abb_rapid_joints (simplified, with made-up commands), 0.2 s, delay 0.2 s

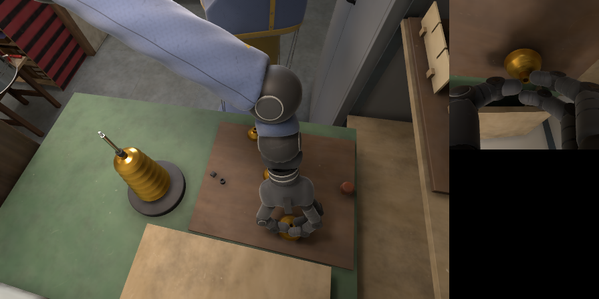R joints 114 20 -120 94 -53 -3 80, 938 -3 996, 44 12 -89, 5 99 16, 2, tips 0 -14 159, 15 17 160, -15 3 156. Torso joints 652. Base. Camera 1039 -103 1624, -47 -7 -88, 5 99 -10
MoveAbsJ [114.0,19.5,-119.7,94.0,-53.1,-2.6,79.8], v10, fine, tool0;
g_MoveTo 1.9;
Set_thumb [0.0,-14.4,158.6];
Set_index [15.2,16.8,160.2];
Set_middle [-15.2,3.1,156.1];
Set_torso [652.4];
Set_base [0.0,0.0,0.0];

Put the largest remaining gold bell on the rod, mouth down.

MoveAbsJ [119.8,19.7,-118.1,93.4,-56.2,3.4,79.9], v300, fine, tool0;
g_MoveTo 0.0;
Set_thumb [0.0,-8.7,154.7];
Set_index [15.2,8.6,157.3];
Set_middle [-15.2,4.3,157.1];
